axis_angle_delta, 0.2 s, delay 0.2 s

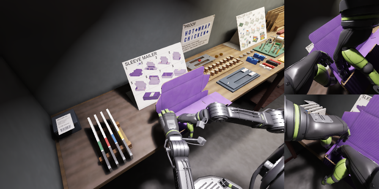R 383 102 833, -6 28 -96, 97 23 0, 92, tips 15 -7 124, 18 100 126, 4 101 126, -13 101 122, -28 101 104. L 449 126 877, 53 -26 -81, -72 38 -58, 46, tips 12 -15 124, 21 -77 125, 4 -76 125, -12 -78 122, -27 -80 109. Base. Camera 117 441 1495, 64 -34 -69, -52 -85 -7

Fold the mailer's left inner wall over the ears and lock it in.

right position: 0.2 -0.1 -0.1; rotation: 0.40 0.03 0.92 1.0; thumb: 0.0 0.0 0.0; index: 1.1 0.3 -0.1; middle: 0.0 0.0 0.0; ring: 0.0 0.0 0.0; little: 0.0 0.0 0.1
left position: 0.4 0.2 -1.0; rotation: -0.49 -0.01 -0.87 1.1; gripper: 2.8; thumb: 1.2 -0.8 0.0; index: 0.0 0.0 0.0; middle: 0.0 0.0 0.0; ring: 0.0 0.0 0.0; little: 0.0 0.0 0.0
base: 0.0 0.0 0.0
